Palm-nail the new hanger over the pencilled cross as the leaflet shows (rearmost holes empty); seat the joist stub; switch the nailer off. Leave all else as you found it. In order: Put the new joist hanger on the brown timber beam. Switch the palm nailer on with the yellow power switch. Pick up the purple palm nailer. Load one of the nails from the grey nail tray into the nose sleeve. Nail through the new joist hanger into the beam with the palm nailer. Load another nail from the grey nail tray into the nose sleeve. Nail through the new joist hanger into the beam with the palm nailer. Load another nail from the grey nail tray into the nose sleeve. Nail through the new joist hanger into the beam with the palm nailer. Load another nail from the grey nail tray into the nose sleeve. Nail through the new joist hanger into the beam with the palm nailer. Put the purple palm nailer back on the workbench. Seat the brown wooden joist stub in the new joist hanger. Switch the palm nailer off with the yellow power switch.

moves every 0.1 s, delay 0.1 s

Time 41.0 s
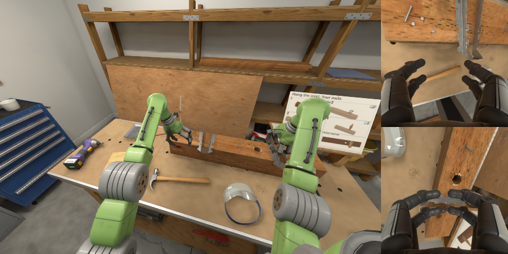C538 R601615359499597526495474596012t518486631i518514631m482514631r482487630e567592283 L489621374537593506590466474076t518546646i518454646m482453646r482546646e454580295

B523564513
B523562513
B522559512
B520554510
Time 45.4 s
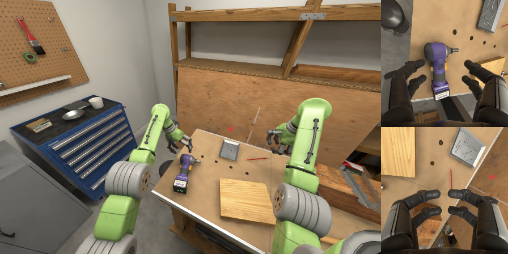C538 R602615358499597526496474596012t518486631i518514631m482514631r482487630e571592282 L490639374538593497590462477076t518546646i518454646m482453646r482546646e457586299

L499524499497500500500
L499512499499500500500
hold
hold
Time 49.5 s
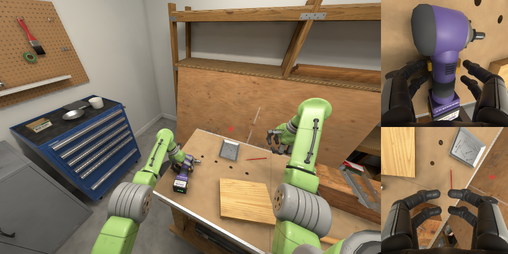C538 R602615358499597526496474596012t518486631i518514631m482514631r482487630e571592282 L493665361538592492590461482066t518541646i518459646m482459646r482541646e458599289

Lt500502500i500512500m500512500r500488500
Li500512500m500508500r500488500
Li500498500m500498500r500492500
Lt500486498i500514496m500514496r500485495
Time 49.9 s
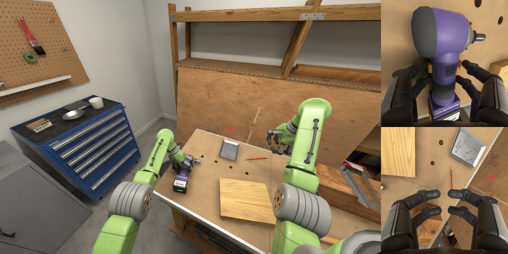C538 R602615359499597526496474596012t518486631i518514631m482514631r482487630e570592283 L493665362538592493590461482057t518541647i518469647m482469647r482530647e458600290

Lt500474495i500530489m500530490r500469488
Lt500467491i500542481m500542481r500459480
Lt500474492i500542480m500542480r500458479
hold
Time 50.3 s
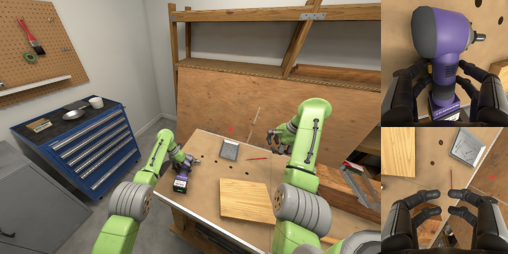C538 R602615359499597526496474596012t518486631i518514631m482514631r482487630e570592282 L493666362538592492590461482046t518533646i518471646m482471646r482528646e458600290

Li500541481m500541481
hold
hold
hold
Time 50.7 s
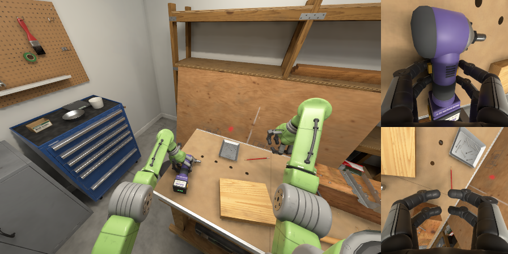C538 R602615358499597526496474596012t518486631i518514631m482514631r482487630e571592282 L493666362538592492590461482046t518533646i518472646m482471646r482528646e458600290

hold
hold
L498497500
hold
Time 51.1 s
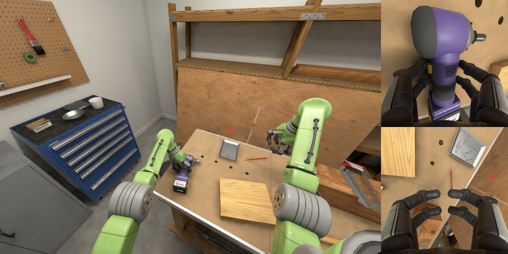C538 R602615358499597526496474596012t518486631i518514631m482514631r482487630e571592282 L493666362538592492590461482046t518533646i518472646m482471646r482528646e458600290

hold
hold
L499491499
L499482499
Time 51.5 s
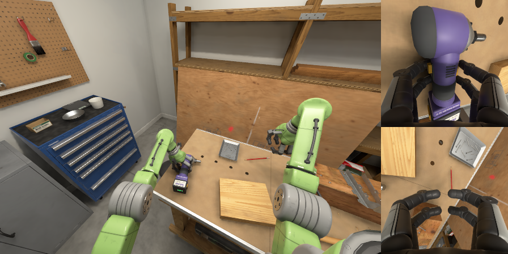C538 R602615358499597526496474596012t518486631i518514631m482514631r482487630e570592282 L493666362538592492590461482046t518533646i518472646m482471646r482528646e458600290

L500463500
L499446499502500500500
L499434498506500500500
L499434497509501500500
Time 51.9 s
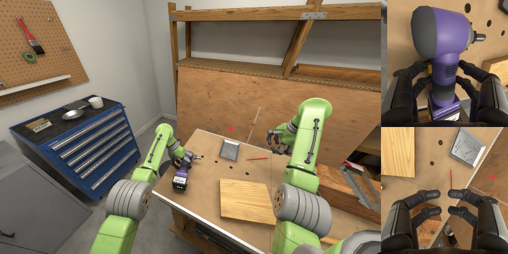C538 R602615358499597526496474597012t518486631i518514631m482514631r482487630e571592281 L493657361538592492590461482046t518533646i518471646m482471646r482528646e458595288

L501437499512502500500
L503444501513504501500
L506455505515508501500
L509467509516511502500
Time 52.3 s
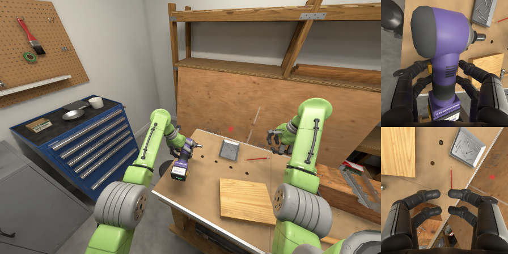C538 R602615358499597526496474596012t518486631i518514631m482514631r482487630e571592282 L493630362537593507590466474046t518533646i518471646m482471646r482528646e458587283

L510476510515512502500
L510478509515512502500
L510479509515512502500
L510479509515512502500
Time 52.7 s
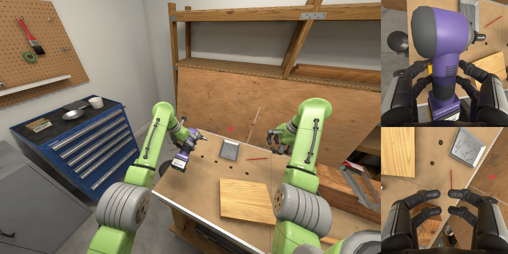C538 R602615358499597526496474597012t518486631i518514631m482514631r482487630e571592282 L497621367537591519586475455046t518533646i518471646m482471646r482528646e460588282

L510478508515512503500
L510478508516511504500
L510479509516511505500
L510480509515511506500
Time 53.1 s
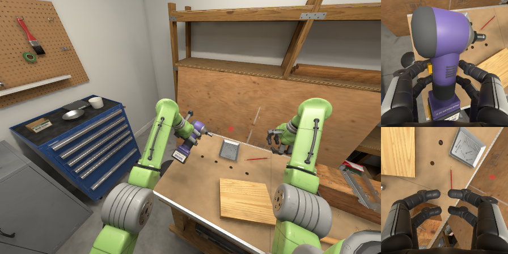C538 R602615358499597526496474596012t518486631i518514631m482514631r482487630e571592282 L502614372537587532577491437046t518533646i518472646m482471646r482528646e462590282

L510479509515510506500
L510478509516510505500
L510478509516510506500
L509478508515510507500
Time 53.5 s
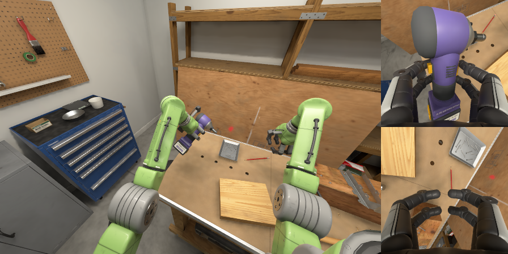C538 R601615358499597526496474596012t518486631i518514631m482514631r482487630e570592282 L508607378536581547564515425046t518533646i518472646m482471646r482528646e465591283

L509478508515510507500i500540481r500459480
L510479509515509508500
L510479509515508509500
L510479508515508509500
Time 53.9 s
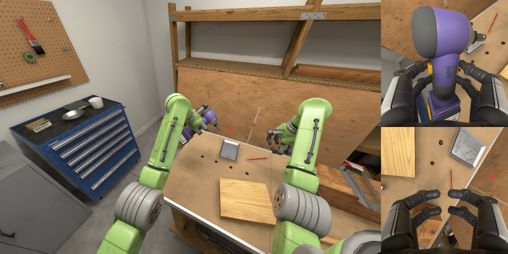C538 R601615358499597526496474596012t518486631i518514631m482514631r482487630e570592282 L512600384535574558550538422046t518534646i518472646m482472646r482528646e468592284

L510480508515508509500
L510478508515508509500
L510479508515508510500
L510479509515507510500i500538482m500539482
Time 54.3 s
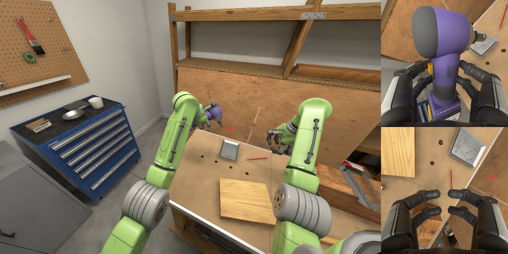C538 R601615358499597526496474596012t518486631i518514631m482514631r482487630e570592282 L517593388533566567536557426046t518534646i518473646m482472646r482529646e471593285

L510479509515507511500
L510479508514506512500
L510479508514505512500
L510479508515505512500
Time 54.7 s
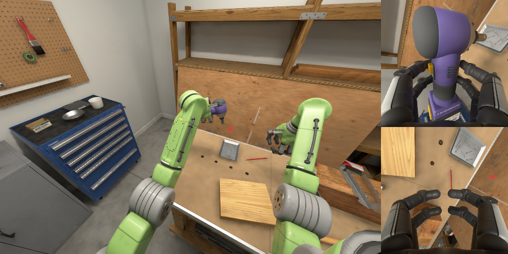C538 R601615358499597526496474596012t518486631i518514631m482514631r482487630e570592282 L522585394530555578515578439046t518535646i518473646m482473646r482529646e475594287

L510479508515505512500
L509480508514505512500
L507482506511504509500i500536484m500537483
L505486503508503507500
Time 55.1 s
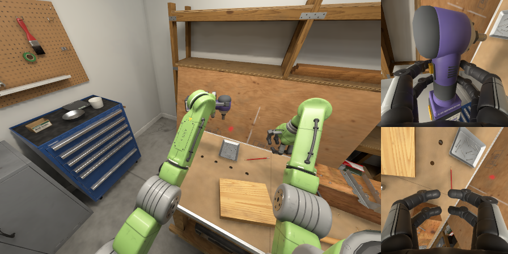C538 R601615358499597526496474596012t518486631i518514631m482514631r482487630e570592281 L527579399528545585497589454046t518535646i518474645m482473645r482530646e479593289

L502490500
L499494498502500501500
hold
hold
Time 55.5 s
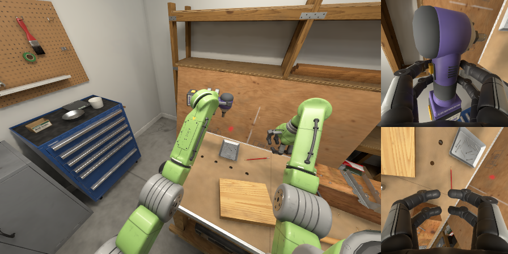C538 R601615358499597526496474596012t518486631i518514631m482514631r482487630e570592281 L529576402527540588488592462046t518535646i518474645m482473645r482530646e480593289

hold
hold
L498496496
L498496495
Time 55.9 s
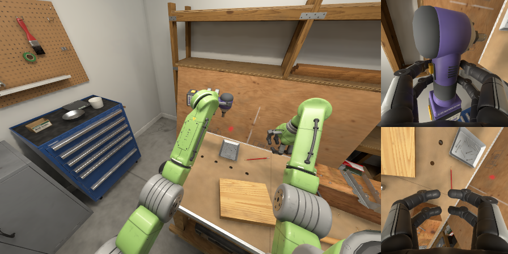C538 R601615358499597526496474596012t518486631i518514631m482514631r482487630e570592281 L529576402527539588488592463046t518535646i518474645m482473645r482530646e480593289

hold
hold
hold
R492505507501503502500t500495500i500506500m500506500r500494501
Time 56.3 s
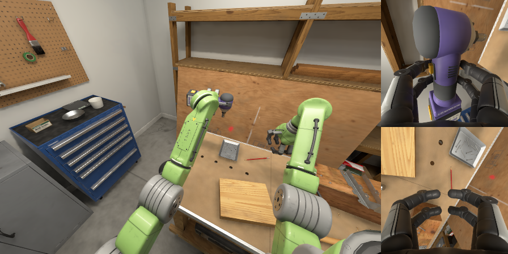C538 R601615358499597526496474596012t518486631i518514631m482514631r482487630e570592281 L529576401527539588488592463046t518535646i518474645m482473645r482530646e480594289

R485513517501506504500t500489500i500511500m500511500r500489501
R479521526501508506500t500485501i500516500m500516500r500484500
R475525532502510508500t500485504i500517505m500517505r500482505
R473527534502511508500t500486510i500516512m500516512r500483512
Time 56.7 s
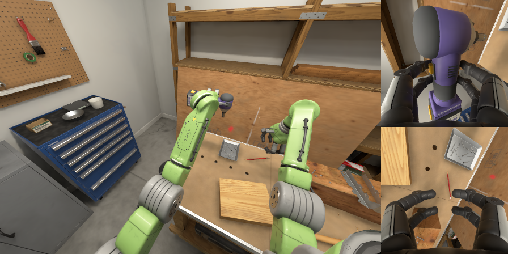C538 R596620365496596526504474596032t518475631i518524631m482524631r482477631e569594285 L529576401527539588488592463046t518535646i518474645m482473645r482530646e480594289

R473527534502512508500t500487513i500514513m500514513r500486513
R473527534502512508500
R473526534502512509500
R473526534502511509500t500497501
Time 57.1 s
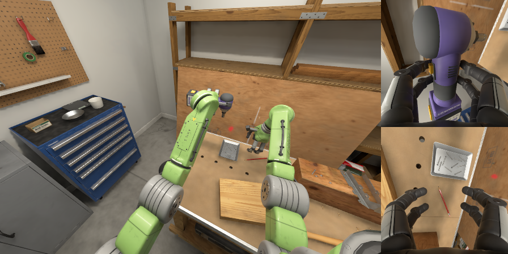C538 R587631379489595528521474594067t518459643i518542644m482542644r482458643e567597293 L529576401527539588488592463046t518535646i518474645m482473645r482530646e480594289

R473527534502511509500t500500499
R477528529502510507500t500500499
R482529522502508505500
R489523511502505503500
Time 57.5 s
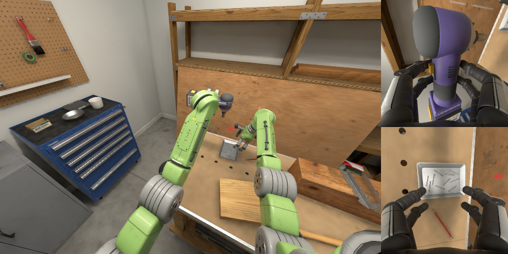C538 R575645395481593531540478589070t518457645i518543645m482543645r482457645e566598301 L529576401527539588488592463046t518535646i518474645m482473645r482530646e480594289

R495515502
R499507498
hold
hold
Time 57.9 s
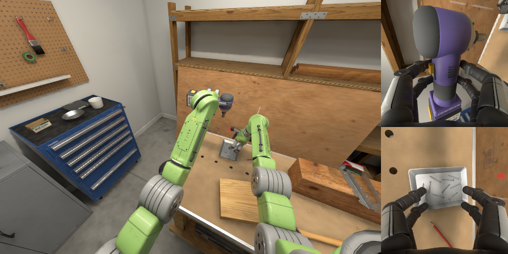C538 R572653399480592533545479587070t518457645i518543645m482543645r482457645e565601303 L529576401527539588488592463046t518535646i518474645m482473645r482530646e480594289

hold
R498498498
hold
hold
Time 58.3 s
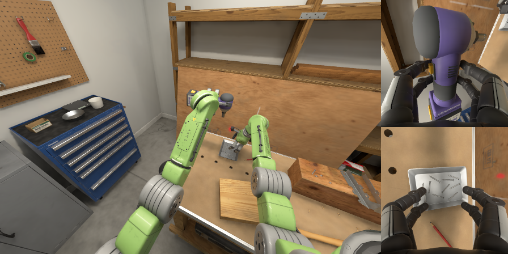C538 R572653399480592533545478587070t518457645i518543645m482543645r482457645e565601303 L529576401527539588488592463046t518535646i518474645m482473645r482530646e480594289

hold
R499497496
hold
hold
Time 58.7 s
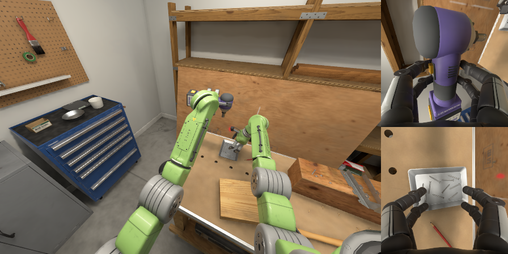C538 R572653399480592533545478587070t518457645i518543645m482543645r482457645e565601302 L529576401527539588488592463046t518535646i518474645m482473645r482530646e480594289

R499498497
Li500536485r500457479
hold
R500494496500498500500t500505494i500494493m500494493r500506493e501492501
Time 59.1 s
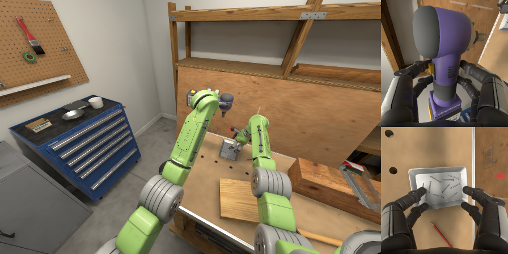C538 R572653399480592533545478587070t518457645i518543645m482543645r482457645e565601302 L529576401527539588488592463046t518535646i518474645m482473645r482530646e480594289

R501485494501496498500t500509489i500488485m500488485r500512485
R501483495502492496500t500512487i500489487m500489487r500511487
R499491497503487494500t500509492i500490493m500490493r500510493
R499497502503484492500t500505496i500490498m500490498r500510498
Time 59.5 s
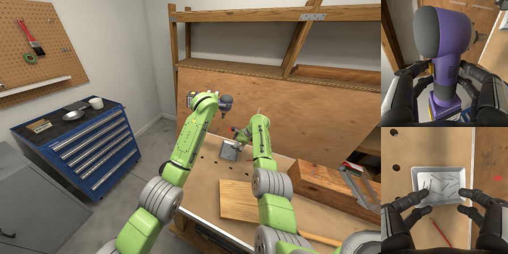C538 R573651398481592533541477588052t518465637i518533635m482533635r482467635e565601301 L529578401527539588488592463046t518536646i518474646m482474645r482530646e480595288

R498500503503483491500t500503498i500489499m500489499r500512499
R498499503503483491500t500504499i500487499m500487499r500512499
R498499502504483491500t500505500i500495500m500495500r500505500
R498499502504483492500t500506500i500495500m500495500r500505500
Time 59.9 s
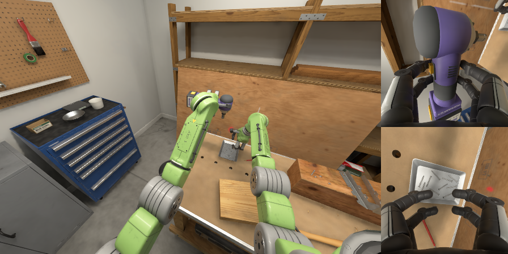C538 R573651399484593533513469594030t518473630i518519631m482519631r482481630e564601303 L529578401527539588488592463046t518536646i518474646m482474645r482530646e480595288

R497500502503483492500t500510500i500496500m500496500r500504500
R497499502503483491500t500501500i500498499m500498499r500502499 L498495496
R498499502503483491500t500503499i500492497m500492497r500507497
R498499502502483492500t500503500i500499500m500499500r500501500
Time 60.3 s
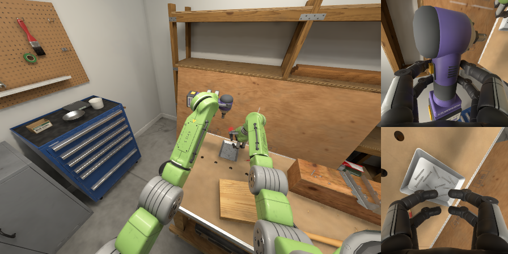C538 R573651402487593533485465592016t518482630i518514630m482514630r482486630e563602305 L529577401527539588488592463046t518536646i518474646m482474645r482530646e480595288

R498499503502483492500t500505500
R498499503503483491500t500501500i500501501m500501501r500500501
R498499502503483491500t500503498i500494497m500494497r500506497
R498499502502483492500t500502501i500501501m500501501r500499501
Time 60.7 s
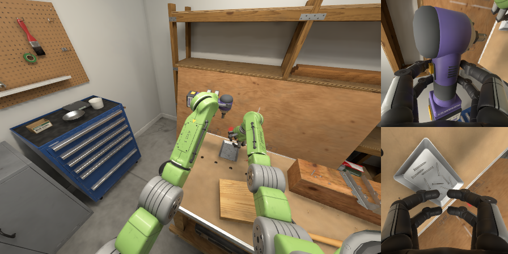C538 R572652404490594533458466584012t518485630i518512630m482512630r482488630e563602307 L529577401527539588488592463046t518536646i518474646m482474645r482530646e480595288

R497499502502483492500t500502501i500502501m500502501
R497499502502483491500
R498499502502483491500
R498499503502483492500
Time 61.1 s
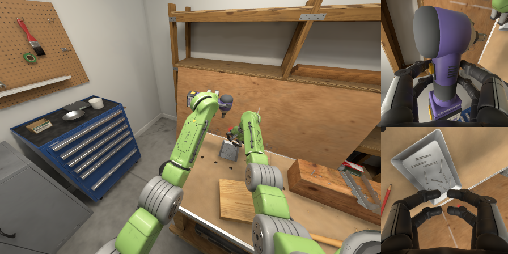C538 R572652406493594533434470569010t518487630i518512630m482512630r482487631e562602308 L529577401527539588488592463046t518536646i518474646m482474645r482530646e480595288

R498500502501483492500
R498499502501482491500
R497498502501482491500
R497499502501483492500
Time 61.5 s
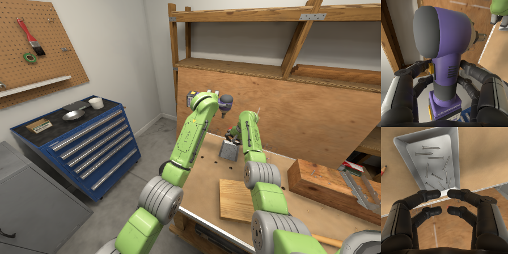C538 R572653408496594534416479549010t518487631i518513630m482513630r482487631e561602310 L529577401527539588488592463046t518536646i518474646m482474645r482530646e480595288

R498499502501483492500
R498500502501483491500
R498499502501483491500 Li500535485m500536484r500456478
R498506501500484492500
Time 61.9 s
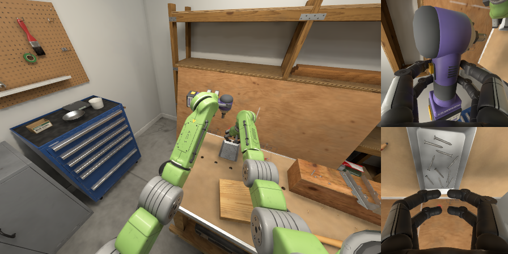C538 R571653410498594534405488528010t518487631i518513630m482513630r482487631e560601312 L529577401527539588488592463046t518536646i518474646m482474645r482530646e480595288

R498518501500485493500
R498524500501489495500
R498523498501495497500
R499515497
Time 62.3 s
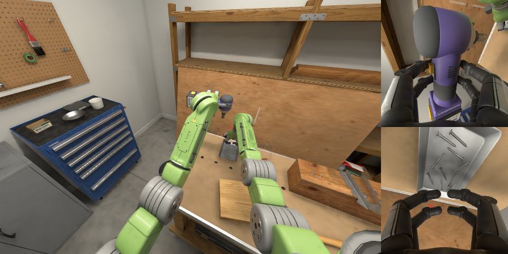C538 R571659411501594533400499506010t518487630i518513630m482513630r482487631e559603313 L529577401527539588488592463046t518536646i518474646m482474645r482530646e480595288

R499505497
hold
hold
hold
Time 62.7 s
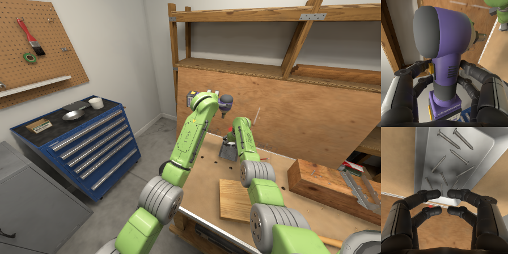C538 R571665412501594534400500504010t518487630i518513630m482513630r482487631e559604313 L529577401527539588488592463046t518536646i518474646m482474645r482530646e480595288

R498508497
R497518496500499500500
R497519496
R498514497501500500500
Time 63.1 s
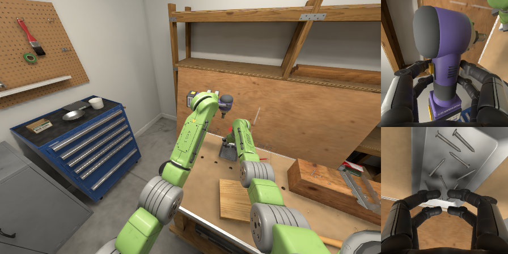C538 R571669411501594534400500503010t518487630i518513630m482513630r482487631e559605313 L529577401527539588488592463046t518536646i518474646m482474645r482530646e480595288

R499507497
hold
hold
hold
